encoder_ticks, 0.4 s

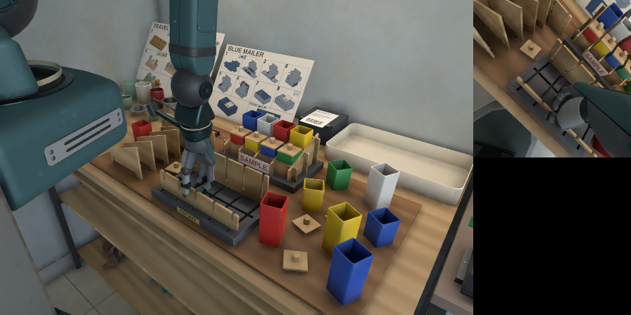R joints 17 53 135 -10 -1, 314 -64 65, -54 15 -83, 79 -23 -56, 0, tips 18 52 121, 22 63 101, 3 65 107. Torso joints 748. Base. Camera -184 -377 498, 80 32 -51, 37 -93 0
2245,2646,3579,1937,2031,0,18,52,121,22,63,101,3,65,107,748,0,0,2048

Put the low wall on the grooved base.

2239,2661,3573,1927,2037,0,18,57,118,22,62,101,3,65,107,748,0,0,2048
